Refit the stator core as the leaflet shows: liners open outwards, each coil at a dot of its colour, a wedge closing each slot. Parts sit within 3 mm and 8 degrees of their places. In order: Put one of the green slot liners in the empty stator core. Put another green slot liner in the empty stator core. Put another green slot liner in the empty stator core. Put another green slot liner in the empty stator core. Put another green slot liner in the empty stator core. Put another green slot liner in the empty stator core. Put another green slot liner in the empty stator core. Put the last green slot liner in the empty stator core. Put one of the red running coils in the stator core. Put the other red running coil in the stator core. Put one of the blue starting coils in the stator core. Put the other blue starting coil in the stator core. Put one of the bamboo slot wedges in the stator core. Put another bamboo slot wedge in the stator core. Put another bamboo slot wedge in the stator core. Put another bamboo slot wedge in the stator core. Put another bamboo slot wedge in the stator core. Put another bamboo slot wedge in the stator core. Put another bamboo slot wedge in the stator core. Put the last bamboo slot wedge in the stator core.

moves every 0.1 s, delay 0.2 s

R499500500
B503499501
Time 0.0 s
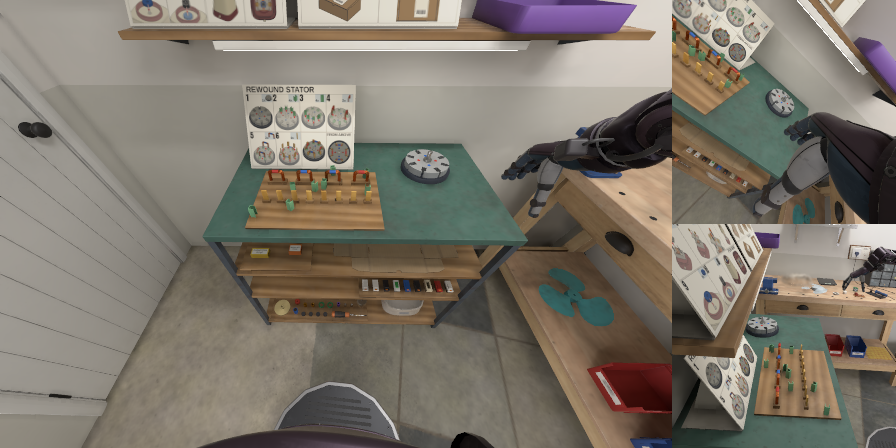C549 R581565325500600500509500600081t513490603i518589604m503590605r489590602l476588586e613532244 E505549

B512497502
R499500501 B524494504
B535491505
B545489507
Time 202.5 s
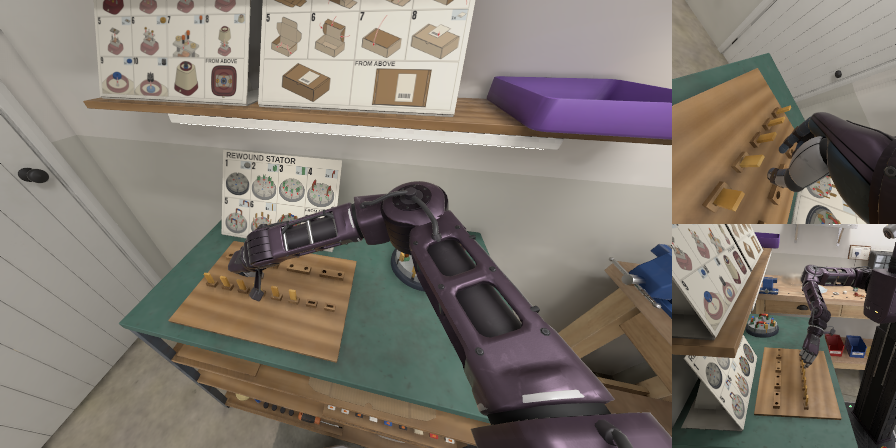C540 R447617339507594533402500522013t512521604i513557606m505536562r492533555l482533550e529551314 E493539

R499515499
R499511499
R500506499
hold
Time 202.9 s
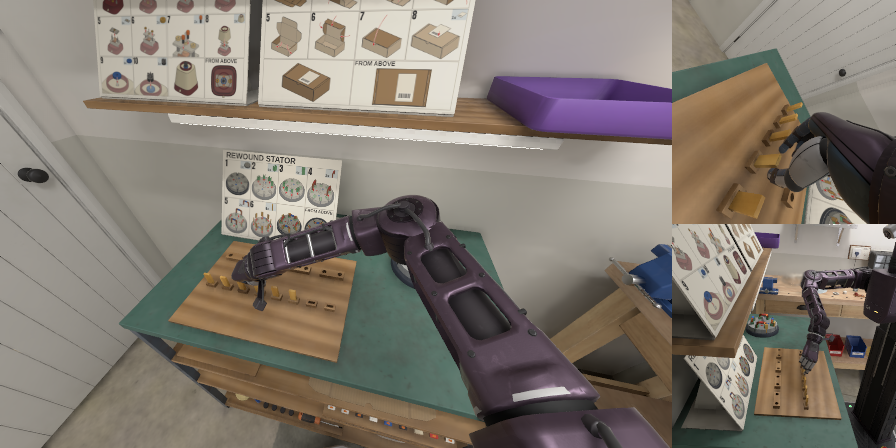C540 R447625338507594533402500522013t512521604i513557606m505536562r492533555l482533550e528557314 E493539

hold
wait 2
Rt500504500i500494500
hold
Rt500504500
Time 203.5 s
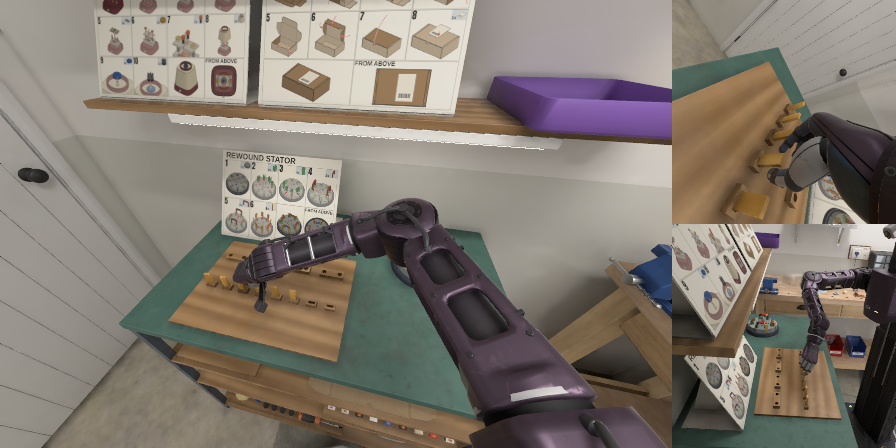C540 R447626338507594533402500522013t512521604i513557606m505536562r492533555l482533550e528558314 E493539

Rt500501500i500497499
Rt501505499i501493498m500500499r500501499l500500499
Rm500500497r500500498l500500498
R499495499t501506499r500500497
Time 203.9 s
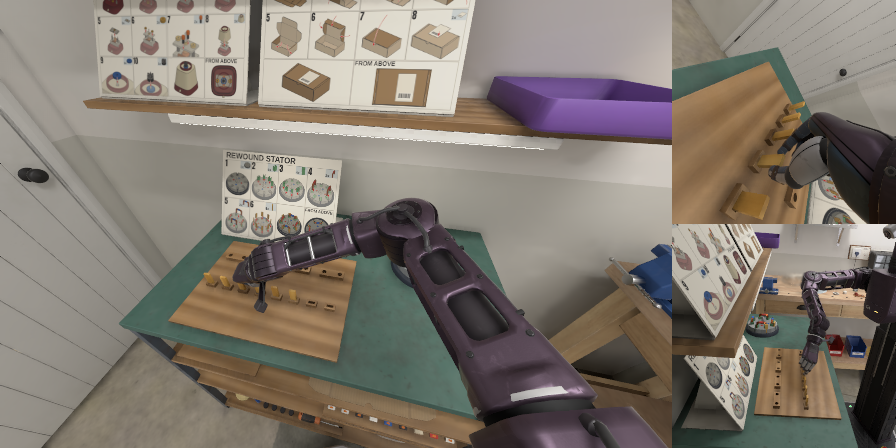C540 R447626338507594533402500522007t512524604i513552605m505536562r492533555l482533550e528558314 E493539

R499488499m500500497l501500498
R500479499m500500497r500500498l501500498
R500470499t500506498r500501498e501477500
R508467499500499499500m500500498l500500498e510470499
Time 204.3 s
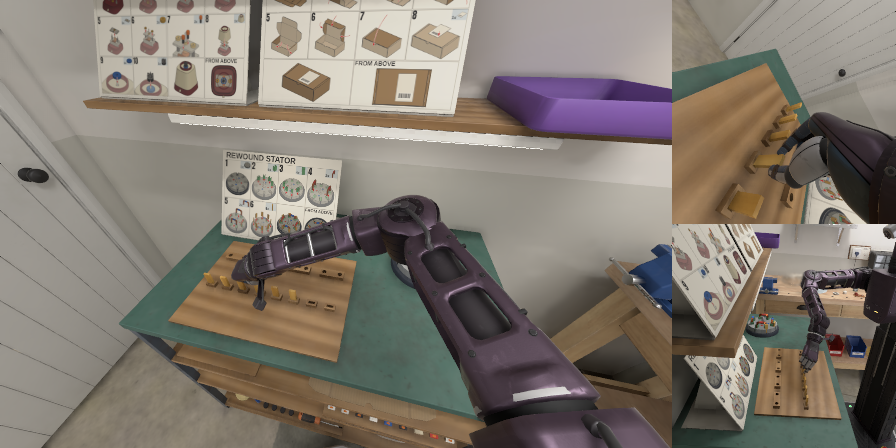C540 R447623338507594533402500522006t513525605i513551605m506536559r492533552l482533548e528557314 E493539

R523467500500498498500e524469499
R538475501499497497500
R548485502499496497500r499501499l500501499
R554494502499495496500
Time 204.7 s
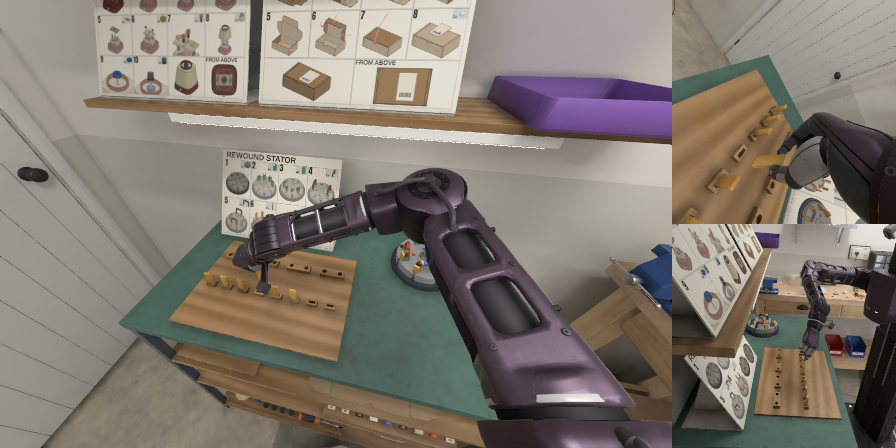C540 R453609339508594534402501520006t513525604i513551605m506537557r492534550l482533546e533546314 E493539

R556497502499495496500
R555498502499495496500e548489489
R555498502499495496500
R555498502499495496500
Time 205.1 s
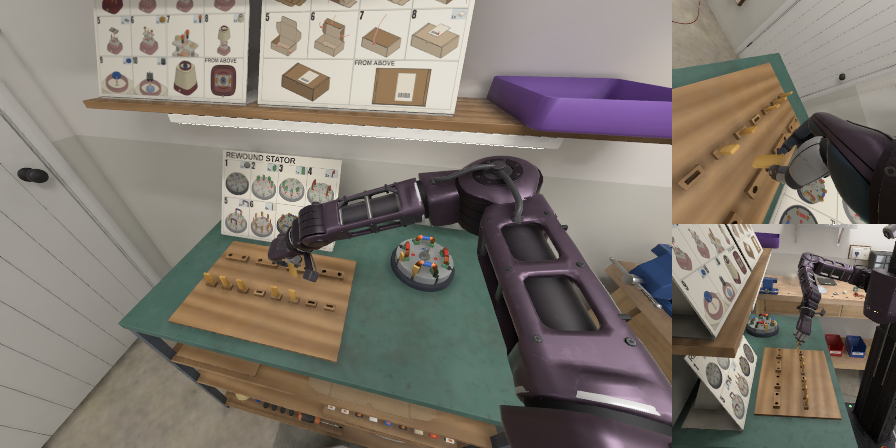C540 R474607340510594533401506514006t513525604i513551605m506537556r491535550l482534545e552541312 E493539

R555498502499495496500
R555498502499495496500
R555498501499495496500e541500477
R555498502499495496500e539501475
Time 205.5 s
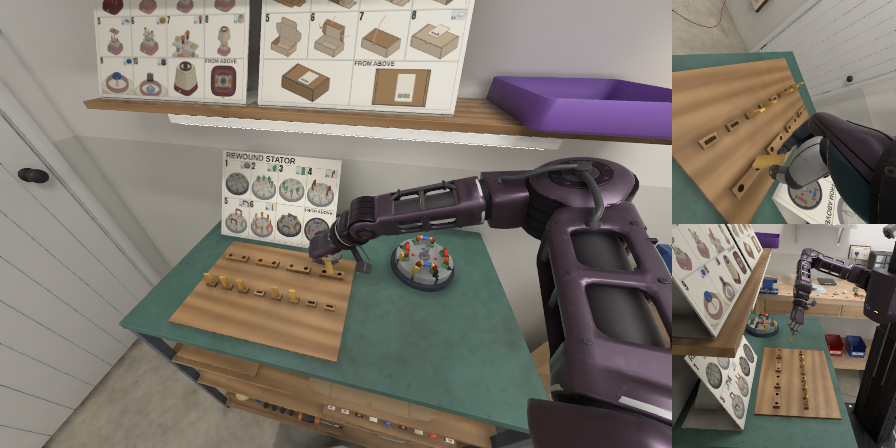C540 R497606341512593534401511507006t513525604i513551605m506537556r491535550l482534545e570539306 E493539

R555498502500495496500
R555498502500496496500
R555497502500496496500
R555497503500495496500
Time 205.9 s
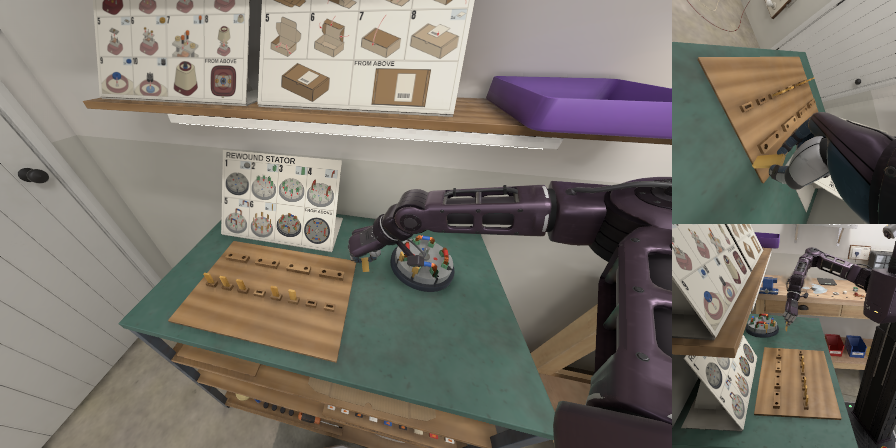C540 R520605342514593534401515500006t513525604i513551605m506537556r491535550l482534545e587540296 E493539

R554498503500495495500e523507475
R554498503500495495500
R554498502500495496500
R552502502500495496500
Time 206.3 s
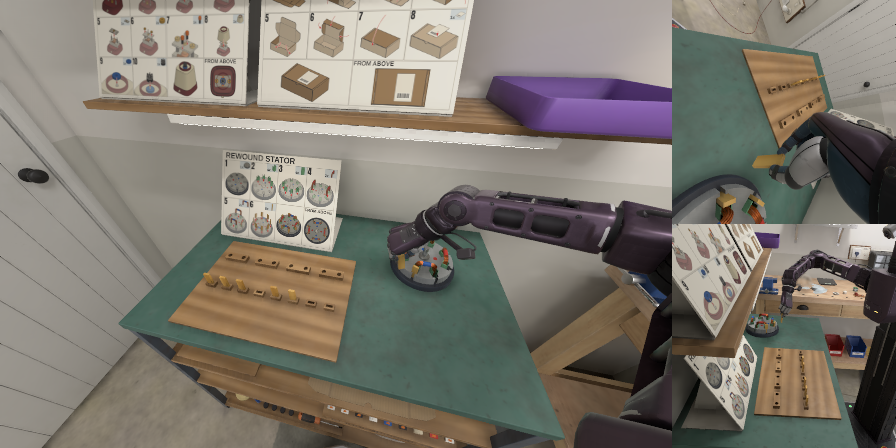C540 R543604344517592535402521493006t513525604i513551605m506537556r491535550l482534545e598544284 E493539

R548508502500496496500
R536514502500497497500
R518517501
R504515500
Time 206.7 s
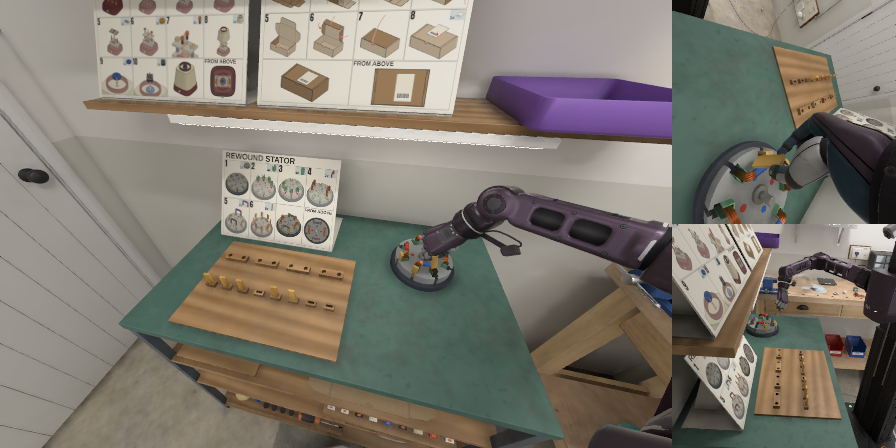C540 R563606345518591537404525487006t513525604i513551605m506537556r491535550l482534545e605548276 E493539

R499508499
R499502499501500499500
hold
hold
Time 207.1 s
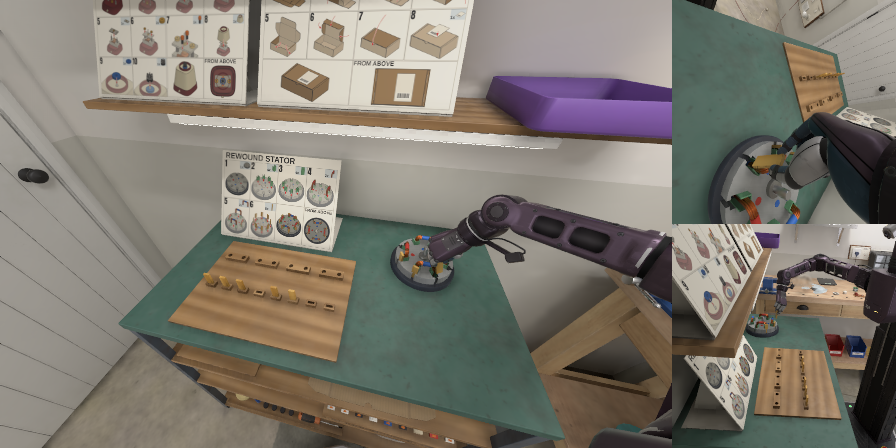C540 R566611345519591537404526486006t513525604i513551605m506537556r491535550l482534545e605551276 E493539

R499499500
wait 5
R498499499
hold
hold
hold
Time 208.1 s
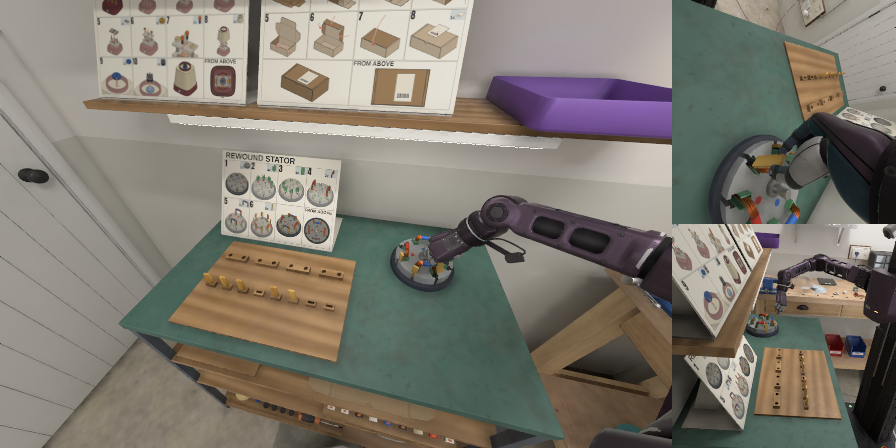C540 R566611345520591537405526486006t513525604i513551605m506537556r491535550l482534545e605551275 E493539

R498502500500501499500e499496501
R498505500500502498500
R498506500
R499507500500501499500
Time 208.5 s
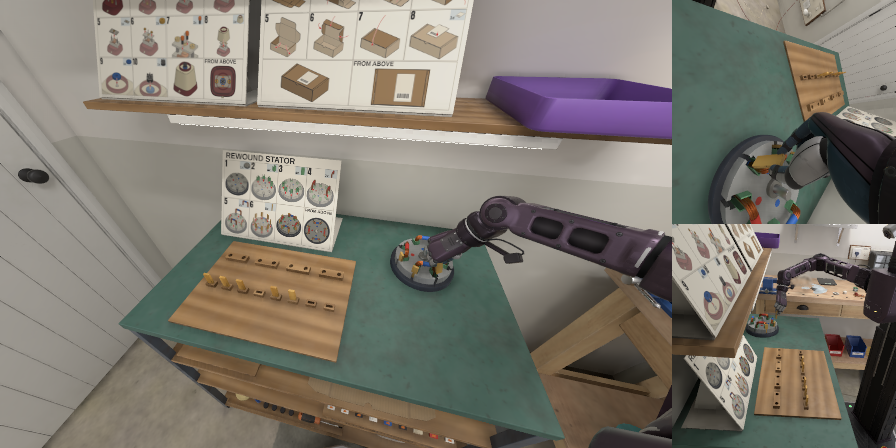C540 R566612345521591537405527487006t513525604i513551605m506537556r491535550l482534545e605550276 E493539

R500508502
R499509504
R499507504
R498505501
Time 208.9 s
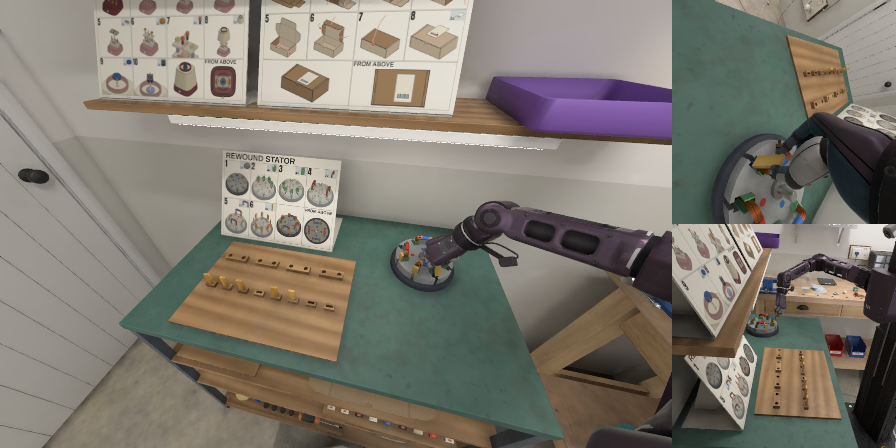C540 R566615346522590537405528488006t513525604i513551605m506537556r491535550l482534545e604550277 E493539

R496503499
R495501499500500501500
R498500499499500504500
R502499500499500507500
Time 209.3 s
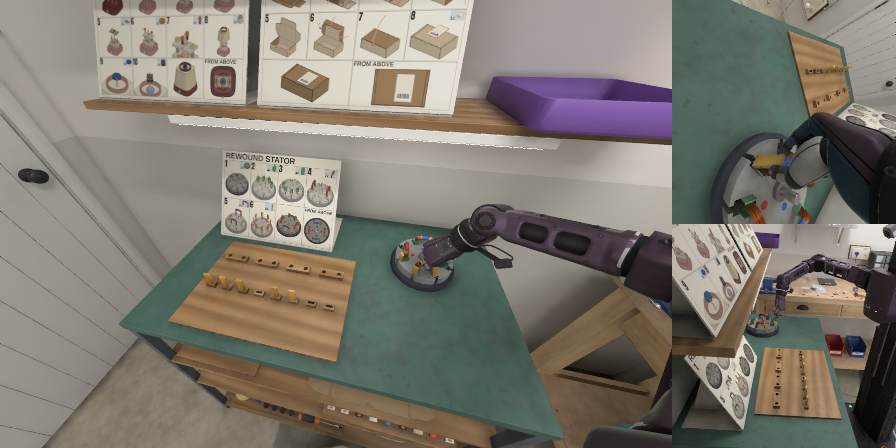C540 R565617346522590537405528488006t512525604i513551605m506537556r491535550l482534545e604551278 E493539

R505501500499500509500t502505499m500501499
R505502500499500510500
R505504499499500510500
R505505500499500510500
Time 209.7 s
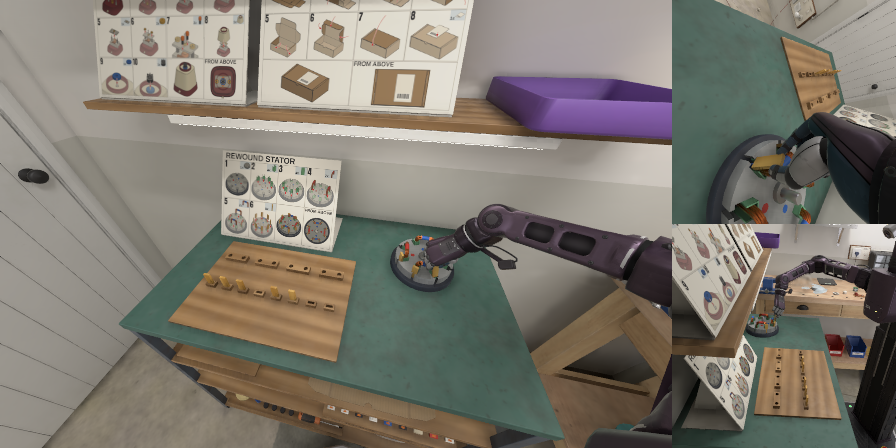C540 R566618347513593535402518488006t513525604i513551605m506537556r491535550l482534545e604553278 E493539

R505507500499500509500
R504508499499500507500
R502508499
R500507499
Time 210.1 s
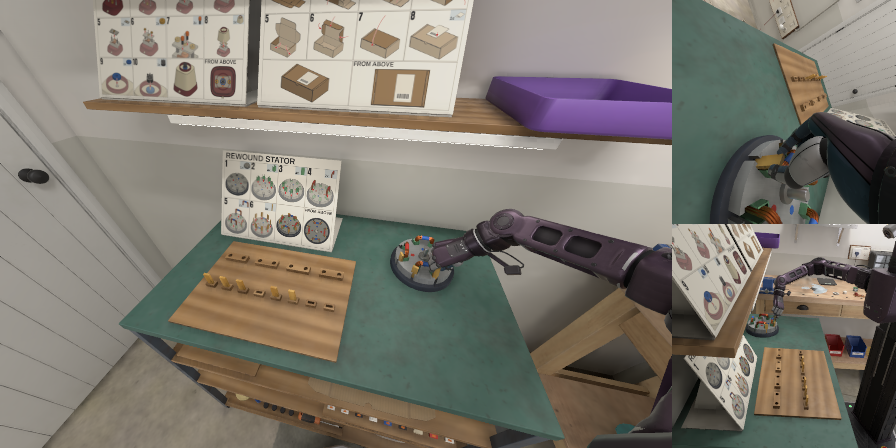C540 R568620347500594534401505487006t513525604i513551605m506538556r491535550l482534545e605556277 E493539

R499504499500500500500
hold
R499500499
hold
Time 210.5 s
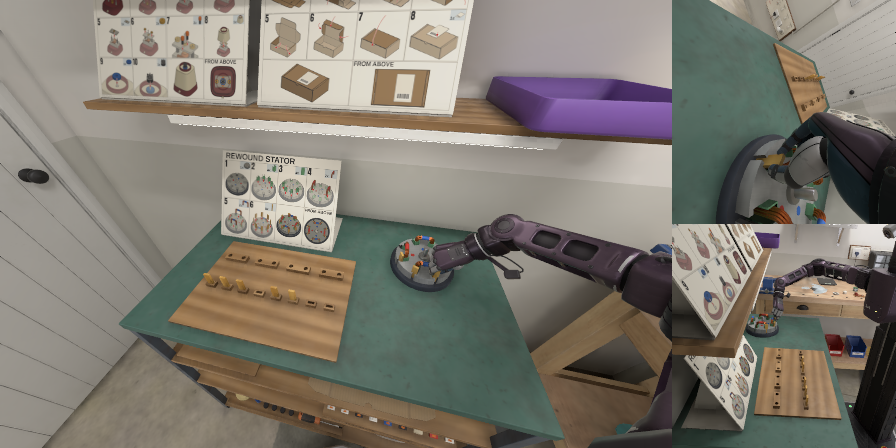C540 R569623347498594534401503487006t514525604i513551605m506538556r491535550l482534545e605557277 E493539

hold
Rt500504499i500496499
Rt500501500i500499500
Rt500499500i500501500
Rt500497500i500503500
Rt500496500i500504500
hold
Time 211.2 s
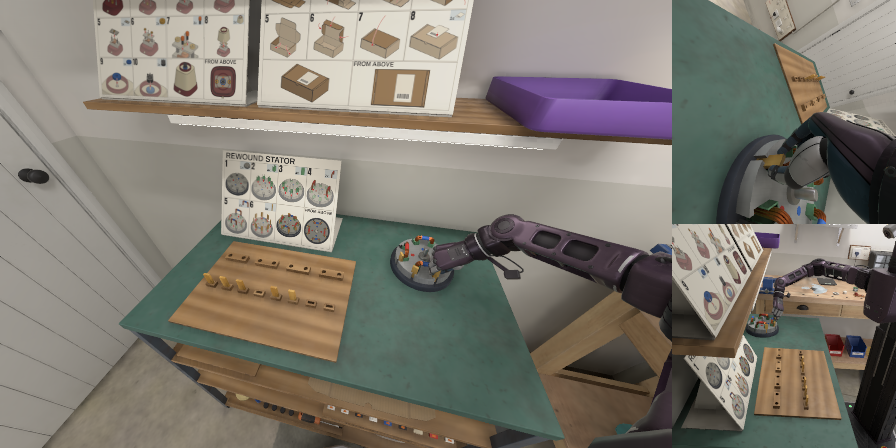C540 R569623347498594533401503487008t513524604i513552605m506538556r491535550l482534545e605557277 E493539

Rt500499500i500503500m500499502r500500502l500500501
Ri500502500m500499503l500500502
R499498500m500499504l500500503
R499492500m500499503r500500502l500500501
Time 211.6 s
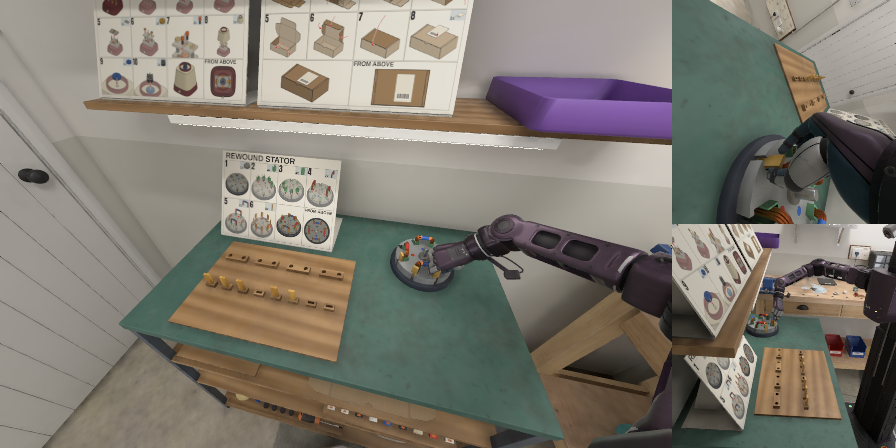C540 R568623347498594533401503487013t513521604i513556605m506537557r491535551l482534546e605557277 E493539

R497485499m500499503l500500501
R490478498499501500500m500500502r500500502l500500501
R480475497497502500500e499489500
R464480495495503500500e495487507
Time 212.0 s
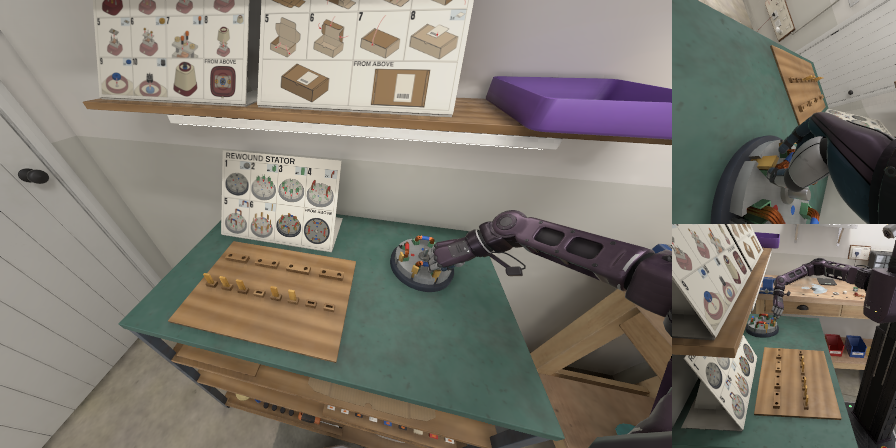C540 R568619346498594533401503488012t513521604i513557605m506535561r491535553l481534548e605557276 E493539

R452489494493505500500m499501501r500500501l500500501
R446495493492506499500
R446498493492505500500r500499501
R445500493492505500500l501499500e479490526
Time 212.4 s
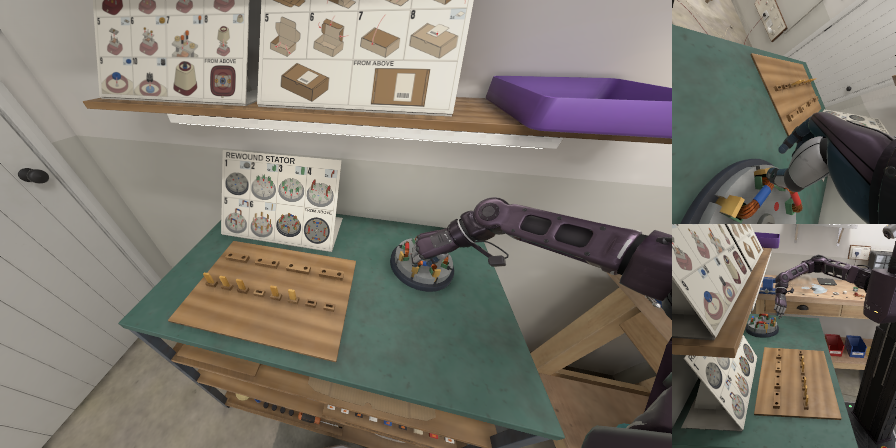C540 R553612345500597526400502493013t513521604i513557605m505536562r491535554l481534549e603552279 E493539

R446501493492506501500e476489527
R445500493492506501500r500499501l501499500e473488527
R446500493492505501500l500500501e471490526
R446499493492505501500l500500501
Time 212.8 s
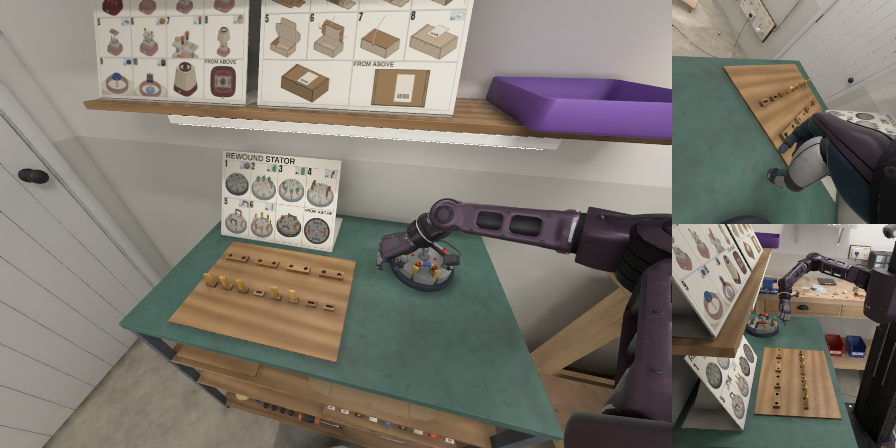C540 R531613342502599514400502501013t513521604i513557605m505537562r492534555l482533549e595548289 E493539

R446500492492506501500
R446500492492506501500
R446500493492506502500e460493522
R446500493492505502500
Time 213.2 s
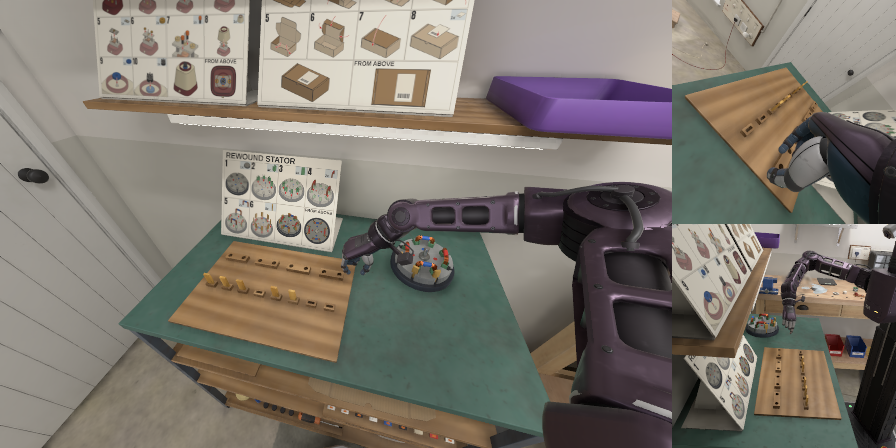C540 R509613339502600502400501508013t513521604i513557605m505537562r492533556l482533550e582544300 E493539

R446500493493505502500
R447501493493506502500
R449501493493506502500e459500512
R458503494494504502500e465502509
